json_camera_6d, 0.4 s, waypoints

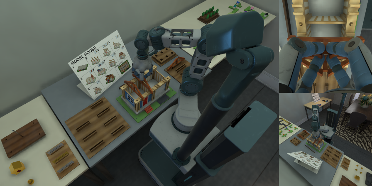R 16 -98 1019, 0 56 83, -8 82 -56, 12, tips 0 -15 157, 15 0 157, 0 15 157, -15 0 157. Base. Camera 1819, 0 -57 -82
{"arm": {"position": [0.016, -0.098, 1.019], "rotation": [0.997, 0.061, -0.044, -0.075, 0.825, -0.560], "gripper": 0.012, "thumb": [0.000, -0.015, 0.157], "index": [0.015, 0.000, 0.157], "middle": [0.000, 0.015, 0.157], "ring": [-0.015, 0.000, 0.157]}, "base": [0.000, 0.000, 0.000]}

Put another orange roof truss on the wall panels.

{"arm": {"position": [0.016, -0.097, 1.025], "rotation": [0.998, 0.064, -0.024, -0.067, 0.820, -0.569], "gripper": 0.000, "thumb": [0.000, -0.004, 0.151], "index": [-0.004, 0.000, 0.147], "middle": [-0.001, -0.003, 0.147], "ring": [0.004, 0.000, 0.147]}, "base": [0.001, 0.000, 0.000]}
